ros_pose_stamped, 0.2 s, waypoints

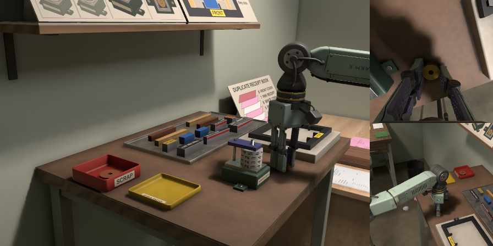R 591 -264 24, 0 0 -100, -37 -93 0, 27. Camera 260 530 348, 60 -75 -27, -78 -63 1
pose: {position: {x: 0.5910, y: -0.2639, z: 0.0237}, orientation: {x: 0.982, y: -0.186, z: 0.001, w: 0.001}}
gripper: {position: 0.0272}

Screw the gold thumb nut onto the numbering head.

pose: {position: {x: 0.5919, y: -0.2583, z: 0.0948}, orientation: {x: 0.991, y: -0.135, z: -0.001, w: 0.000}}
gripper: {position: 0.0016}
